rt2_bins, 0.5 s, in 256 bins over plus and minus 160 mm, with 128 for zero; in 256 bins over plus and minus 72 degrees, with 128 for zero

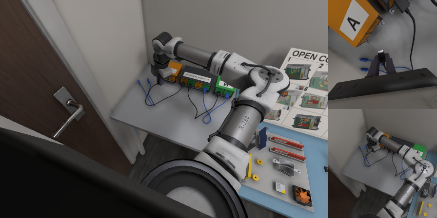R 735 248 61, 10 11 -99, -55 -82 -15, 17. Camera 238 27 574, 54 22 -81, 37 -93 0

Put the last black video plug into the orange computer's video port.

0 142 129 148 117 133 158 255
